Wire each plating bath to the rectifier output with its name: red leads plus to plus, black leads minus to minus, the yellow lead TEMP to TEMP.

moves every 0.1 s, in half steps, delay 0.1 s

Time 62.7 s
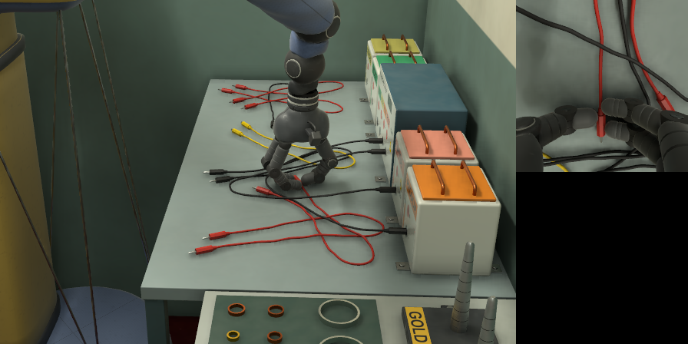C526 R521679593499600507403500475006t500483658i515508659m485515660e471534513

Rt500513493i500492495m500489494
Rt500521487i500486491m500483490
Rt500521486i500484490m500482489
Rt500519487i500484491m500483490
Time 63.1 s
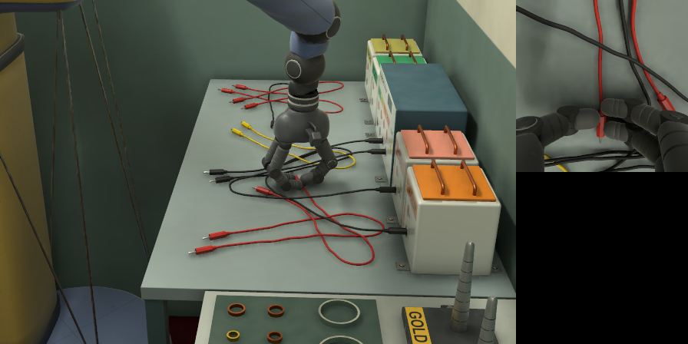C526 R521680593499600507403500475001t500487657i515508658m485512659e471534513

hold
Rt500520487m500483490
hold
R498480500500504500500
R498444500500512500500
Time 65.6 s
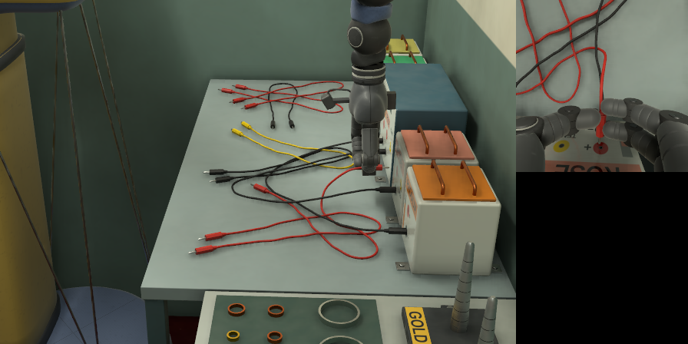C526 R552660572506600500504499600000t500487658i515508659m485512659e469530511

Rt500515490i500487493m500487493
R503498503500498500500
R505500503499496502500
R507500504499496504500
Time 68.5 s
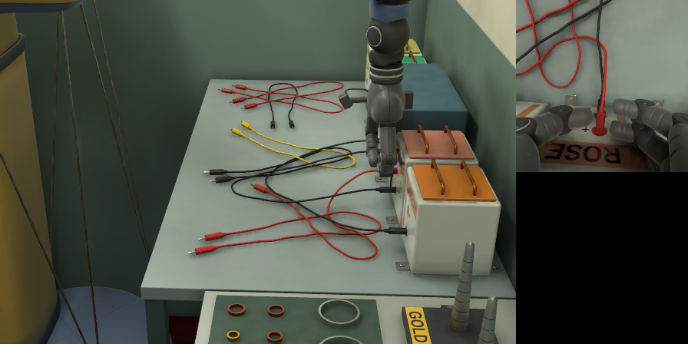C526 R558657572504600500501500600021t500478659i515521660m485521660e472527513

R399458509500484500500m500499500
R396476512500458500500
R411492516500432502500e457490470
R428502518500418502500e473490482
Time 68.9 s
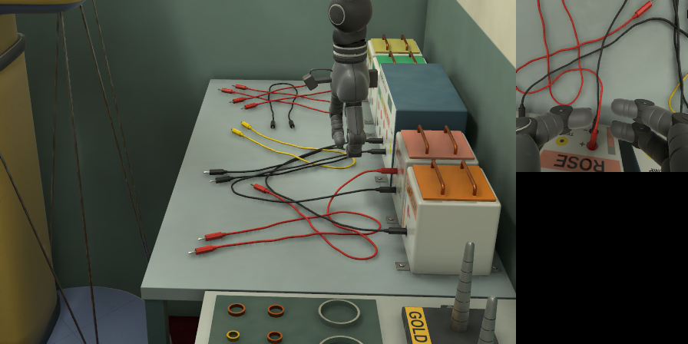C526 R538650574505600501480500598020t500478658i515520660m485521660e460524504

R439502520500414502500e475492484
R440502517500412500500e473494482
R438502516502414500500
R438502518502414501500
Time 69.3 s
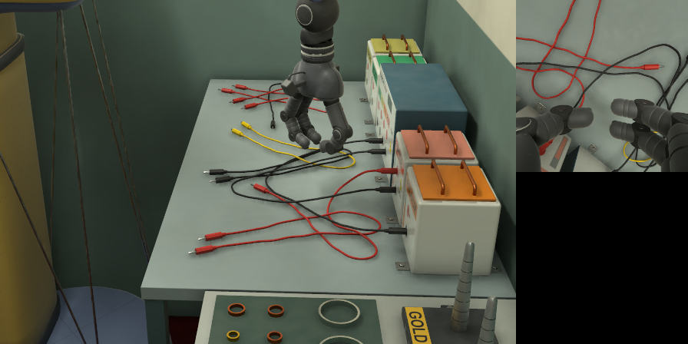C526 R525651577504600503425501566020t500478658i515520660m485521660e455522500

R440502517500414502500
R443504519500414500500e485498491
R443508521502414500500e485496491
R443508521502414501500e491502496
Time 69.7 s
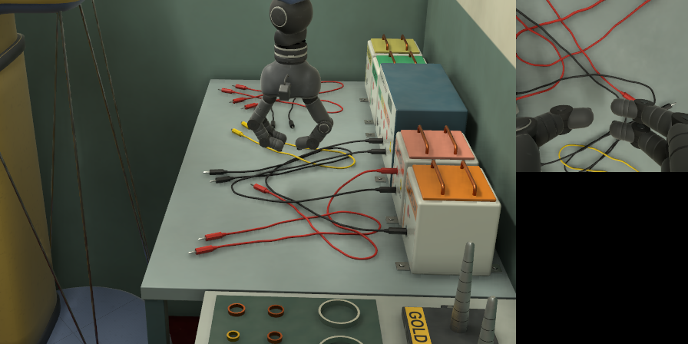C526 R512653581501600505400501508020t500478658i515520660m485521660e451521498

R444512523502414501500e498502500
R443522529500416502500
R449532534500422502500
R466544537500446502500
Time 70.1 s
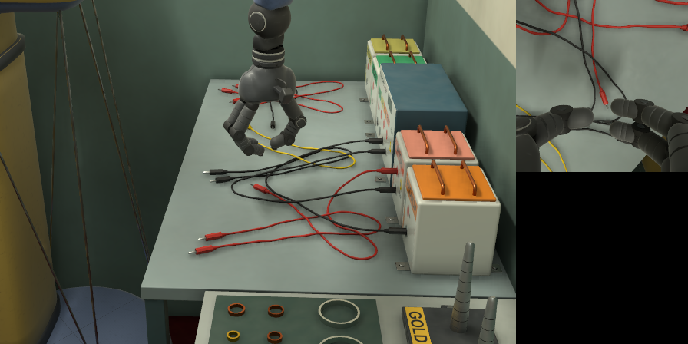C526 R500657586497600505415500447020t500478658i515520660m485521660e454523500

R486550534500472500500
R495532522500490500500
R496510509
R497496503502500500500
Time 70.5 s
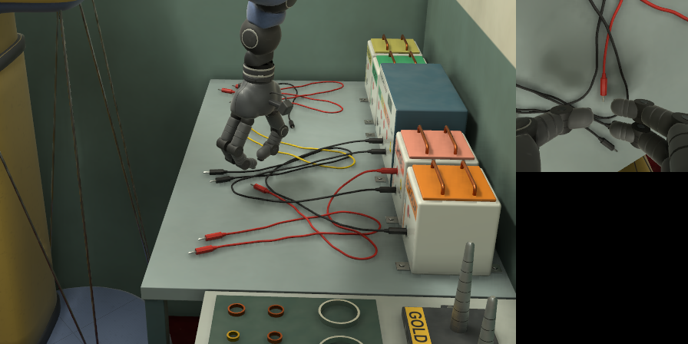C526 R498666591495600505427500431020t500478658i515520660m485520660e459527503

hold
hold
hold
hold
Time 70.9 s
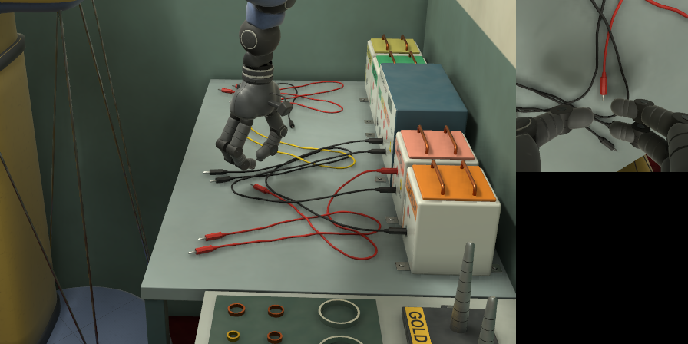C526 R497666591496600505427500431020t500478658i515520660m485520660e458527503

hold
R500498502
hold
R499496502
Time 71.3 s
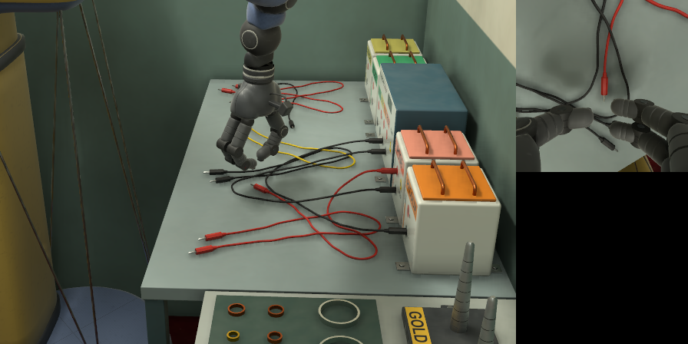C526 R498666591495600505427500431020t500478658i515520660m485520660e459527503

hold
hold
R511516485492498494500
R523534467484496486500
R521548468482494484500
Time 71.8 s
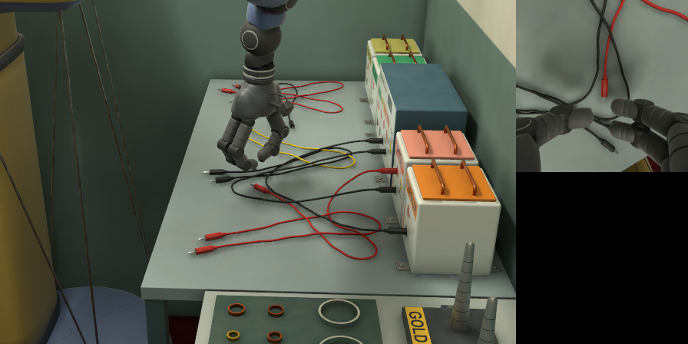C526 R500668589499600502428500431020t500478658i515520660m485520660e460529504

R513550478484494486500
R506542490489496488500
R500530498
R498516500
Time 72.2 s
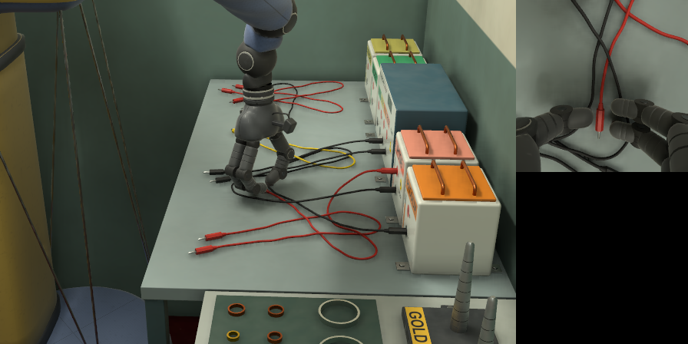C526 R503678584507599492430499428020t500478658i515520660m485520660e462534506

hold
hold
Rt500503501i500496500m500496500
Ri500495500
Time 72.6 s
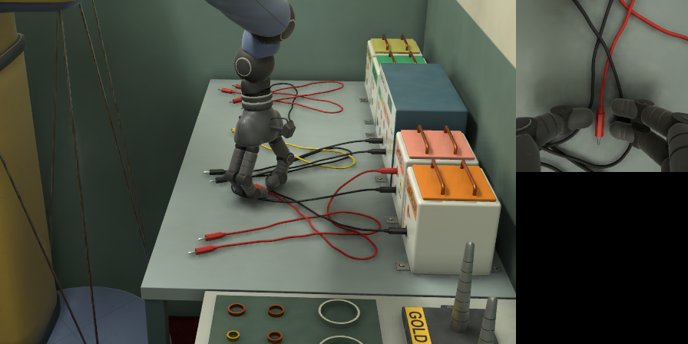C526 R503679584508599492430500428019t500479657i515520660m485520660e462534506

Rt500503501i500495500m500496501
Rt500498501i500495500m500496501
Ri500495500m500496501
Ri500495500m500495500
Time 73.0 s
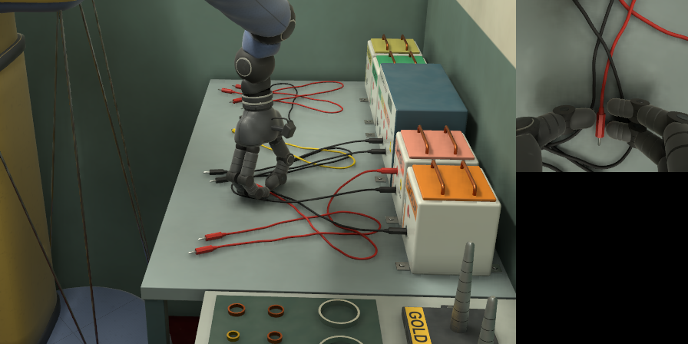C526 R503679584508599492430500428011t500481657i515514660m485515660e462534506

R497502503i500495500m500495500
Ri500495500m500496500
Ri500495500m500496501
Ri500495500m500496501
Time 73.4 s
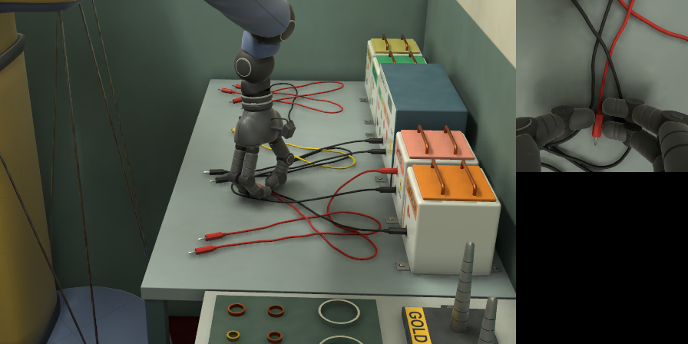C526 R503679584508599492430500428006t500480657i515508660m485510659e462534506

Ri500495500m500499501
Rt500504500i500498498m500499499
Rt500505500i500498498m500498499
hold
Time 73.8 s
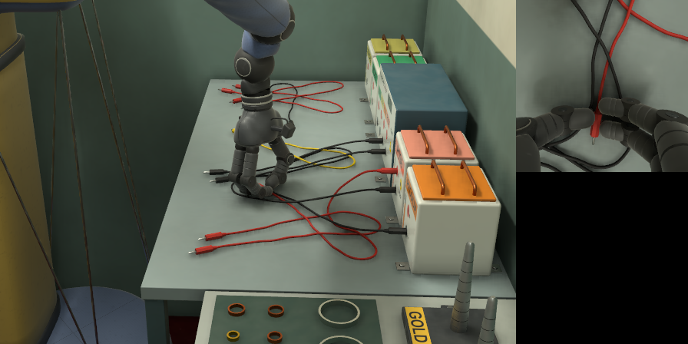C526 R503679584508599492430500428004t500480657i515505661m485508660e462534506

hold
hold
R496496501
R499492502
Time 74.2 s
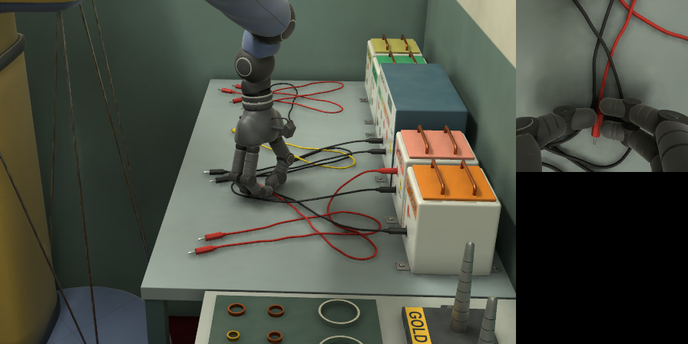C526 R503679584508599492430500428003t500482658i515506660m485509660e462534506

R499492502
R499492504
R499492502
R499492502t500504498i500495498m500496498
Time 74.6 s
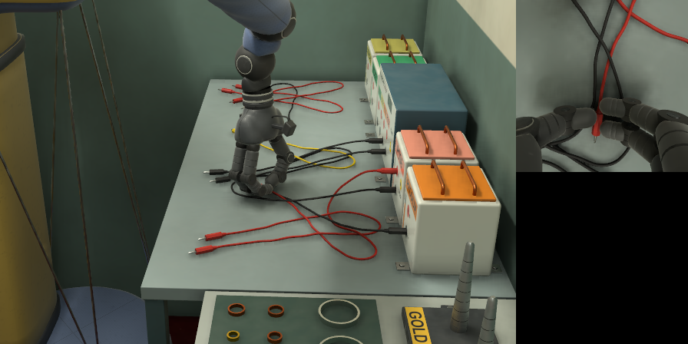C526 R503678584508599492430500428003t500482658i515506660m485508660e462534506

R499492502
R499492502t500506498m500495498
R499490502
R499482502t500507497i500494496
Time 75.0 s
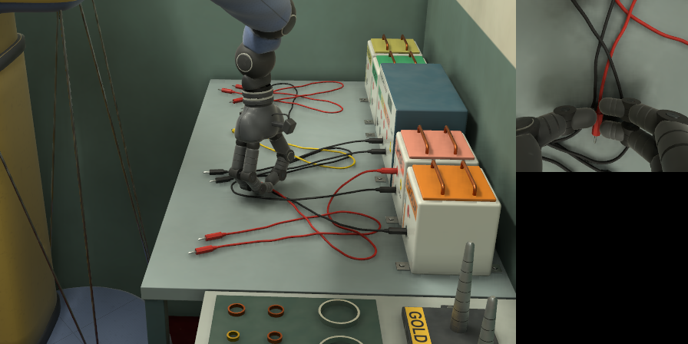C526 R503677584508599492430500428003t500482659i515506661m485508660e462533506

R499460502500502500500t500507497i500493496m500494497
R501438504500510500500
R507422511502534501500t500508496i500492496m500493497
R517418518502560501500e514462505
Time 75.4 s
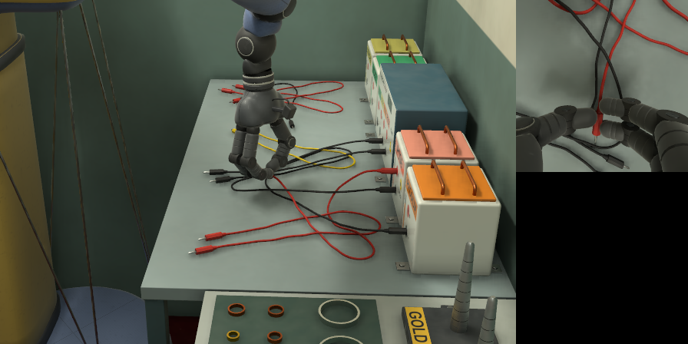C526 R504665585507599493423501437002t500483659i515506661m485508661e461528505

R531434531503576503500t500509495i500491495m500492496e531472517
R539458542505584503500e540486527
R545476546505586503500t500511494i500491494m500491495
R545484546506586500500
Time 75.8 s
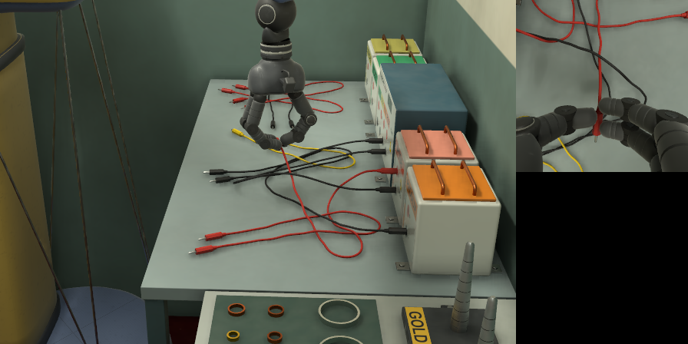C526 R512655593501600494400500491002t500482659i515505661m485508661e469524510

R545488548506586499500
R545492546506586499500t500512493i500490493m500490494e526514522
R545496548505586497500e526512522
R545498548505584495500e524516523
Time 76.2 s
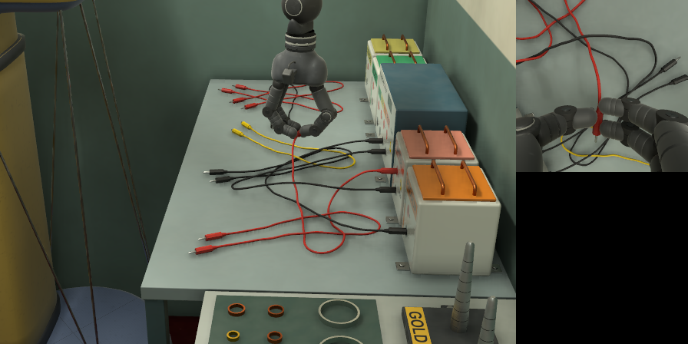C526 R521654601499600499411500546002t500483659i515505661m485508661e474526515

R545500546504584493500t500514493i500488493m500488494e522522523
R549500545504586493500e522522523
R551502547504586493500e529524532
R559504547502582493500t500515491i500487491m500487492e535524539
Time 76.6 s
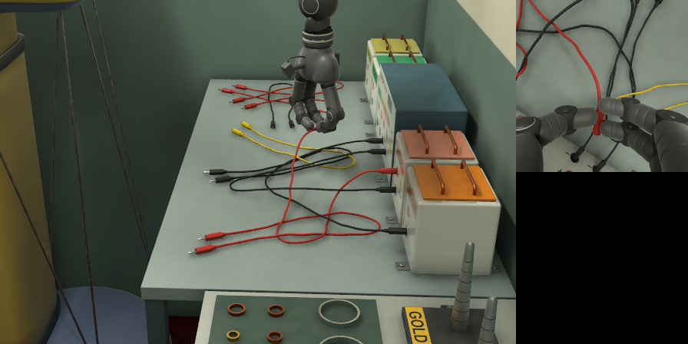C526 R533655613504600501463500593001t500483660i515505662m485508661e482531523

R577516542500562494500e541528549
R589526535500540494500t500516490i500486491m500486492e542526553
R579528519499520496500
R557522506t500517489i500485490m500485491
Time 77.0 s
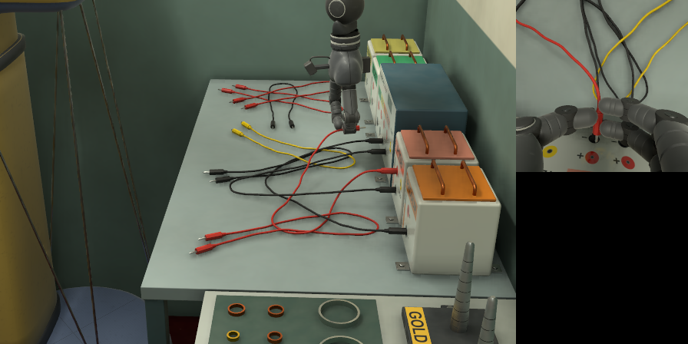C526 R551660619507600500496500600001t500483660i515505662m485508661e491536534

R529510499
R506500500
R498496500t500519488i500485489m500484490
hold
